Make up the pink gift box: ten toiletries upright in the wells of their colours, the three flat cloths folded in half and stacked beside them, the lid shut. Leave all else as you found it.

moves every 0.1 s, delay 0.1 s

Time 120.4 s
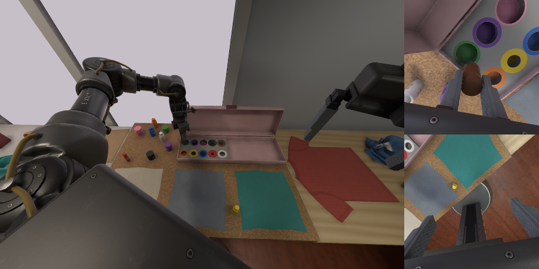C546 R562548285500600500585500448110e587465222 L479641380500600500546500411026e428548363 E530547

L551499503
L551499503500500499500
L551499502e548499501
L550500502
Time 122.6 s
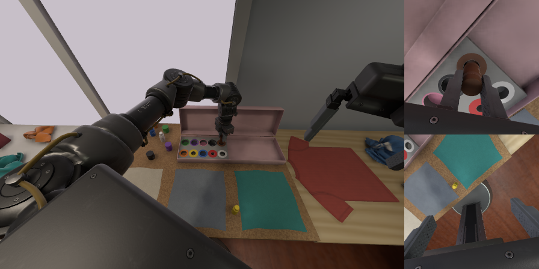C546 R562548285500600500585500448110e587465222 L530649381500600500546500411026e479557357 E530547

L500506500
L500505500
L500505500
L500505500
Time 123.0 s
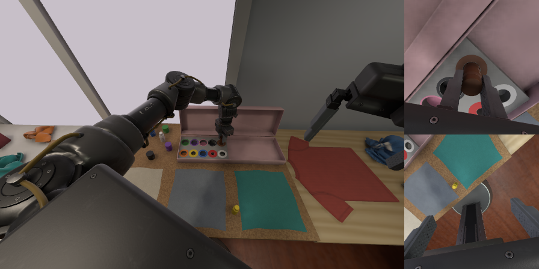C546 R562548285500600500585500448110e587465222 L530651381500600500546500411026e480558357 E530547

L500505499
L500505500
L500505500
L500505500
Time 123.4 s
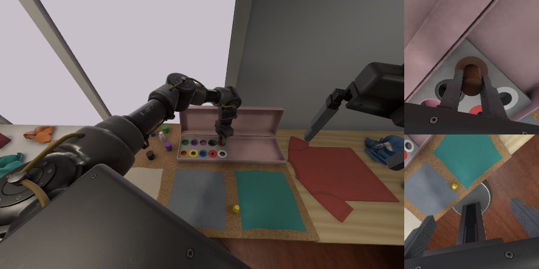C546 R562548285500600500585500448110e587465222 L530654381500600500546500411026e480560357 E530547

L500505499
L500506499
hold
hold
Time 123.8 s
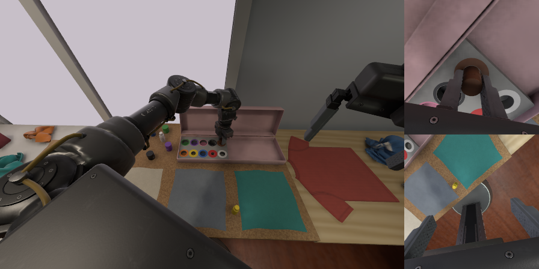C546 R562548285500600500585500448110e587465222 L530656381499600500546500411026e480561356 E530547

L500500500
hold
hold
hold
